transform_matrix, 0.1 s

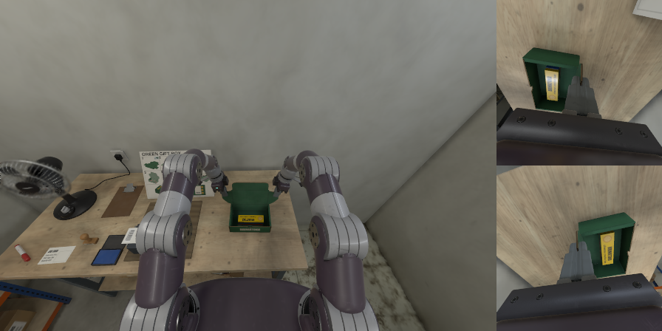R 561 -141 166, 0 21 -98, -100 3 1, 2. L 562 131 166, 0 -21 -98, 100 -1 0, 2. Base. Camera 28 1 880, 72 1 -69, 1 -100 0
right matrix: -0.031 -1.000 -0.002 0.561 -0.978 0.030 0.205 -0.141 -0.205 0.008 -0.979 0.166; gripper: 0.002
left matrix: 0.012 1.000 -0.001 0.562 0.977 -0.012 -0.215 0.131 -0.215 0.002 -0.977 0.166; gripper: 0.002
base: 0.000 0.000 0.000

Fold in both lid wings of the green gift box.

right matrix: -0.259 -0.965 0.045 0.553 -0.944 0.263 0.200 -0.140 -0.205 0.009 -0.979 0.166; gripper: 0.004
left matrix: -0.206 0.977 0.055 0.554 0.955 0.213 -0.208 0.130 -0.215 0.009 -0.977 0.166; gripper: 0.004
